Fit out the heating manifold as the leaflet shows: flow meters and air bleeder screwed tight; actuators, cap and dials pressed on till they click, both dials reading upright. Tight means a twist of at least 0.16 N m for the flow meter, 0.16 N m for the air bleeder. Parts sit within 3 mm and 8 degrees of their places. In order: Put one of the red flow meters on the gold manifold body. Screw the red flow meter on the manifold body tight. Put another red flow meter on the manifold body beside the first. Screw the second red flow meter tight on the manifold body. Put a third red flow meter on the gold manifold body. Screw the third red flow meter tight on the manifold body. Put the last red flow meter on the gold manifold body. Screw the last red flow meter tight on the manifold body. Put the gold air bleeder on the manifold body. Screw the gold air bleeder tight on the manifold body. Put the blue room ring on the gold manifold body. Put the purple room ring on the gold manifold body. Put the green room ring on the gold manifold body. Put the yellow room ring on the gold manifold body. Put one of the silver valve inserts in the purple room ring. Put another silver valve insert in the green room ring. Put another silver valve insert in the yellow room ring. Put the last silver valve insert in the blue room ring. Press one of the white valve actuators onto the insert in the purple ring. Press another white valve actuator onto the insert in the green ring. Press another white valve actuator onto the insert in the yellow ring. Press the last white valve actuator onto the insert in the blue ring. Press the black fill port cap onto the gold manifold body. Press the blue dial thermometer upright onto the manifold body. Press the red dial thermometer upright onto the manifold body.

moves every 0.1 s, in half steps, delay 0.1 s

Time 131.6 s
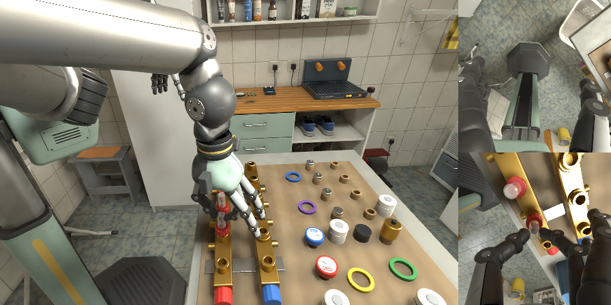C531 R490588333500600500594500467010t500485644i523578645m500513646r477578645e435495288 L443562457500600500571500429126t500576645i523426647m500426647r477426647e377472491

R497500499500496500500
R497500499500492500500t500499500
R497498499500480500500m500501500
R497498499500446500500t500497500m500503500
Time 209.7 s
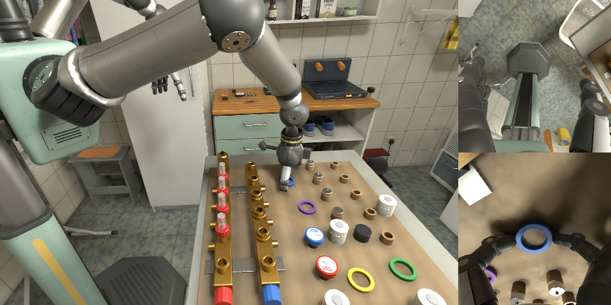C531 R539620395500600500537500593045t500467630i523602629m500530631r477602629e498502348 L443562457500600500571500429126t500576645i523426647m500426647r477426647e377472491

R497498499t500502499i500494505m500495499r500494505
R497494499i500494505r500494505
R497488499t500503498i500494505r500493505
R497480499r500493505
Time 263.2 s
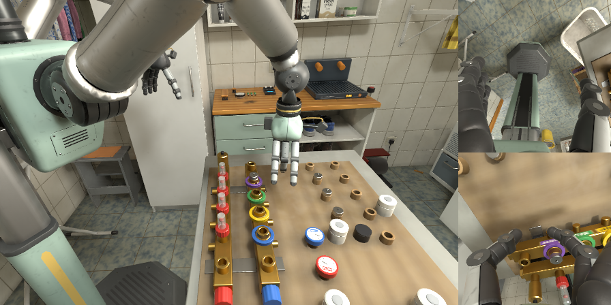C531 R534594385499600499472499404034t500473645i523602629m500526647r477603629e495487331 L436562459500600500582500443126t500576645i523426647m500426647r477426647e364472481

R566514518500600498500
R566514518502602498500
R564518518502602500500
R559520517500600500500
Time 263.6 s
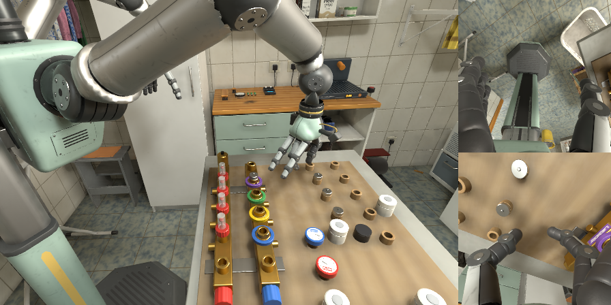C531 R549597389499600499413499451034t500473645i523602629m500526647r477603629e502495339 L436562459500600500582500443126t500576645i523426647m500426647r477426647e364472481

R548524514500584498500
R535526510500560498500
R519518504502532498500
hold
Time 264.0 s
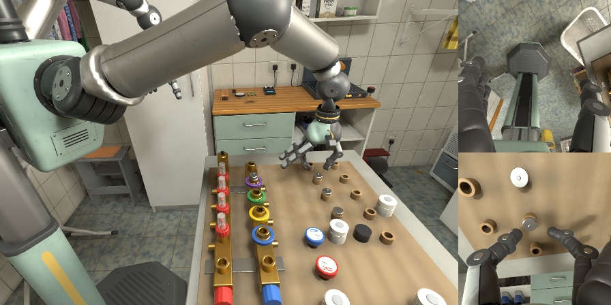C531 R561603393499600499401499511034t500473645i523602629m500526647r477603629e508501348 L436562459500600500582500443126t500576645i523426647m500426647r477426647e364472481

hold
hold
R496500499500500500500
R498512500
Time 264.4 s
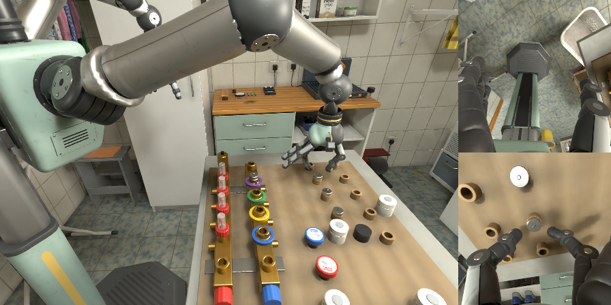C531 R562604393500600500401500516034t500473645i523602629m500526647r477603629e508502348 L436562459500600500582500443126t500576645i523426647m500426647r477426647e364472481

R498522500
R498524500
R496522499
R496516499
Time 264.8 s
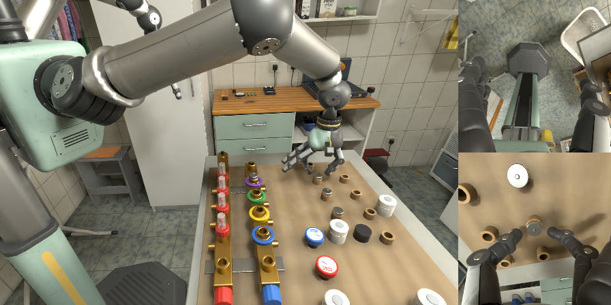C531 R562609393499600500401499516034t500473645i523602629m500526647r477603629e509504349 L436562459500600500582500443126t500576645i523426647m500426647r477426647e364472481

R496510499
hold
R498498500
hold
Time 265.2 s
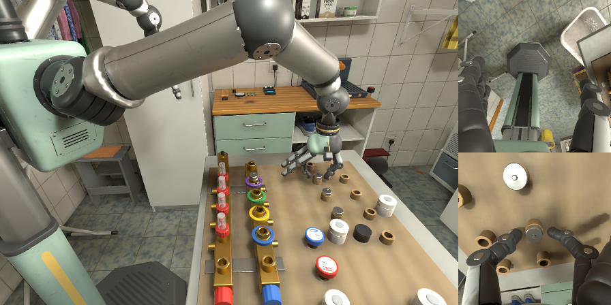C531 R562612393499600500401499516034t500473645i523602629m500526647r477603629e509506349 L436562459500600500582500443126t500576645i523426647m500426647r477426647e364472481

hold
Rt500502500m500498500
Rt500505500m500495500
Rt500505500
Rt500505500m500495500
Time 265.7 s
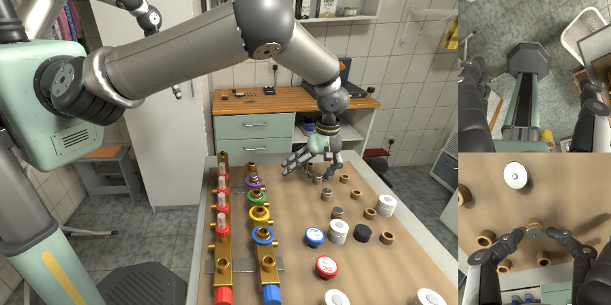C531 R562612393499600500401499516028t500477645i523602629m500522647r477603629e509506349 L436562459500600500582500443126t500576645i523426647m500426647r477426647e364472481

Rt500505500m500495500
Rt500502500m500498500
Rt500504499i500499501m500494498r500499501
Rt500507497i500495504m500489496r500496504
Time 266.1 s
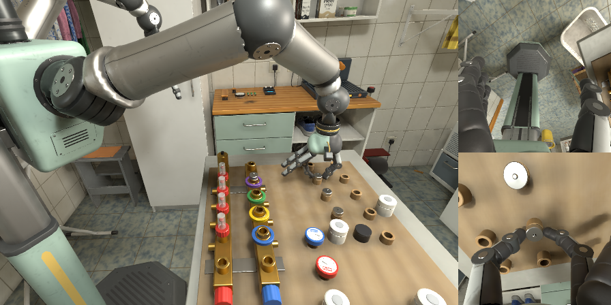C531 R562612393499600500401499516022t500479645i523602629m500519647r477603629e509506349 L436562459500600500582500443126t500576645i523426647m500426647r477426647e364472481

Rt500511496i500494505m500484494r500494505
R496490499i500494505r500493505
R496482499i500494505r500494505
R496470499i500494505r500493505
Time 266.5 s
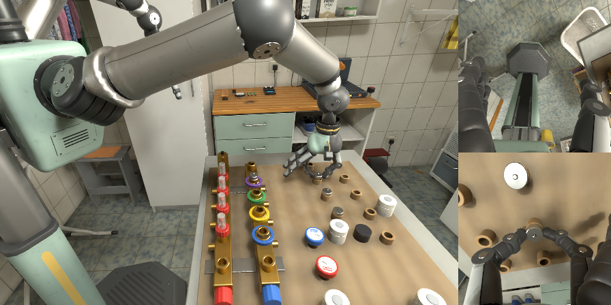C531 R562610393499600500401499516019t500481644i523596635m500518646r477595635e509505349 L436562459500600500582500443126t500576645i523426647m500426647r477426647e364472481

R493460497500506500500i500493505r500493505
R477456489500540500500i500493504m500485494r500493504
R457458475500578500500i500494504r500493504
R441460464500600500500i500494504r500494504
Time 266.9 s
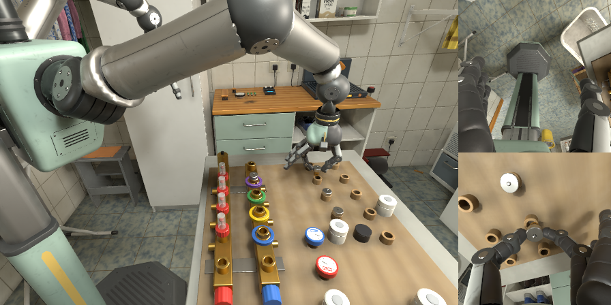C531 R559603392500600500407500536019t500481644i523588640m500518646r477588640e508503345 L436562459500600500582500443126t500576645i523426647m500426647r477426647e364472481

R431466458500604502500i500494503r500493504
R436474463498590502500i500497501r500496502
R446480471498574502500e487532452
R451482474498564500500i500497501r500499500e481502461
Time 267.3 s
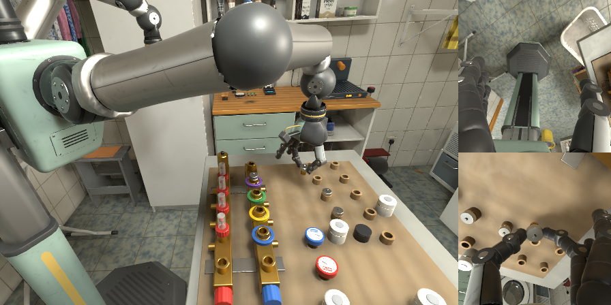C531 R546596384500600501452499588019t500481644i523582643m500518646r477581644e504511327 L436562458500600500582500443126t500576645i523426647m500426647r477426647e364472481

R446482471498568500500i500495502r500498501e471470464
R441478464500576500500e457434467
R434478462500584502500r500497501e448418471
R426478455500594502500e440420471
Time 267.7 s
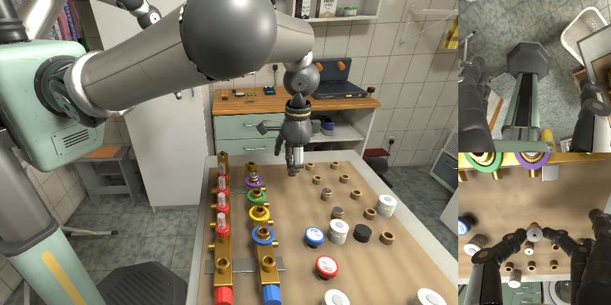C531 R535593378501600500504500600019t500481644i523579645m500518646r477579645e497506318 L436562459500600500582500443126t500576645i523426647m500426647r477426647e364472481

R422482454500604502500e437446459
R422486454502608502500e442476452
R427492457500606502500e448490452
R441500464500586502500
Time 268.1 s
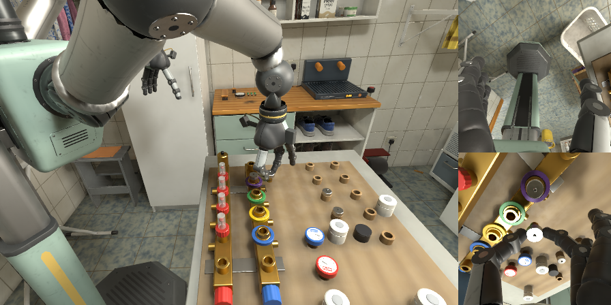C531 R518590368501600501573499568019t500481644i523578645m500518646r477577645e483493309 L436562459500600500582500443126t500576645i523426647m500426647r477426647e364472481

R457510475500560502500
R475508489500532500500
R491502498500512500500
hold
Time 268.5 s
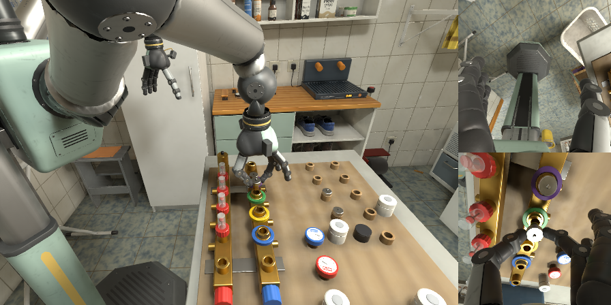C531 R511591364501600500594499535019t500481644i523578645m500518646r477577645e476493303 L436562459500600500582500443126t500576645i523426647m500426647r477426647e364472481

R498498498
hold
R498502498
R498506500
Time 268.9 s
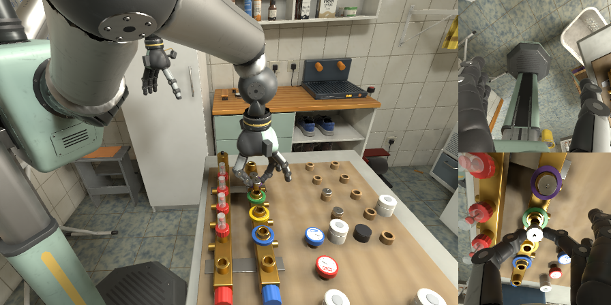C531 R511592363500600501594500535019t500481644i523578645m500518646r477577645e476493303 L436562459500600500582500443126t500576645i523426647m500426647r477426647e364472481

R498508500
R498508498
R498508498
R498508498
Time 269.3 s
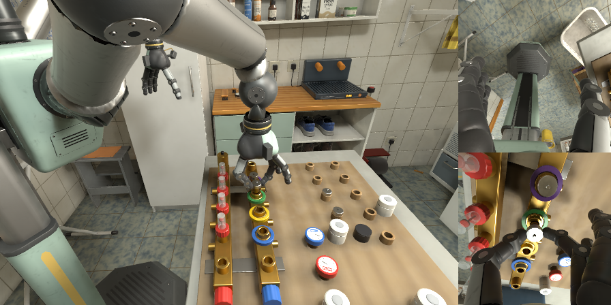C531 R511594364500600501594500535019t500481644i523578645m500518646r477577645e477494303 L436562459500600500582500443126t500576645i523426647m500426647r477426647e364472481

R498506498
R498506498
R496508501
R496508501
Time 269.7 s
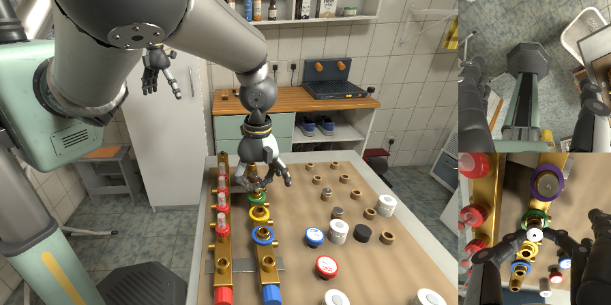C531 R511596363500600501594500535019t500481644i523578645m500518646r477577645e478494303 L436562459500600500582500443126t500576645i523426647m500426647r477426647e364472481

R498508498
R498508498
R496506501
R496506501
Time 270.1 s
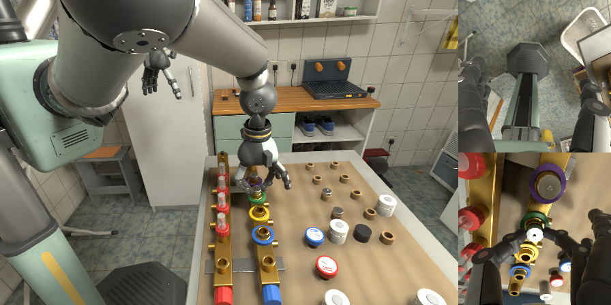C531 R511598364500600501594500535019t500481644i523578645m500518646r477577645e479495304 L436562459500600500582500443126t500576645i523426647m500426647r477426647e364472481

R498506498
R498498498
hold
hold
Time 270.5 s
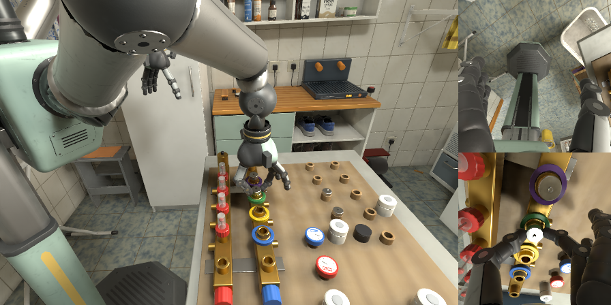C531 R511599364500600501594500535019t500481644i523578645m500518646r477577645e479496304 L436562459500600500582500443126t500576645i523426647m500426647r477426647e364472481

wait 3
Rm500487496
Rt500504499m500494499
Rt500499500m500499500
Rm500500499
Rt500499500m500500499
Rt500499500m500501500
Rt500498500m500502500
Rt500494500i500504498m500505500r500505498
Ri500514492m500505500r500513493
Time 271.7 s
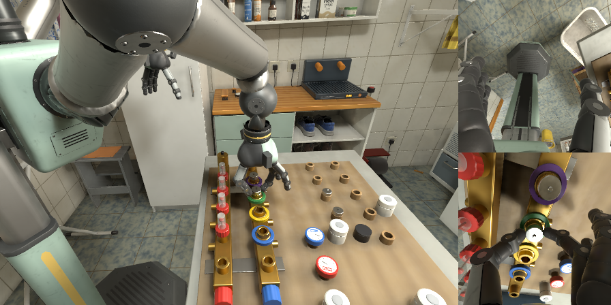C531 R511599364500600501594500535025t500478645i523578645m500520646r477577645e479496304 L436562459500600500582500443126t500576645i523426647m500426647r477426647e364472481

Ri500517491r500514492
Ri500514491r500513492
Ri500511492r500512492
R498496498i500505496r500510493
